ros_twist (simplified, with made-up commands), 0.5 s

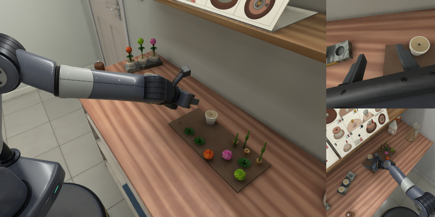R 607 394 97, 36 68 -63, 88 -47 -1, 62. Base. Camera 653 -194 568, -17 73 -66, 98 19 -4

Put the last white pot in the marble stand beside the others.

twist: {linear: {x: 0.125, y: -0.098, z: -0.042}, angular: {x: -0.01, y: 0.00, z: -0.06}}
gripper: {position: 0.062}
cmd_vel: {linear: {x: 0.000, y: 0.000}, angular: {z: 0.000}}
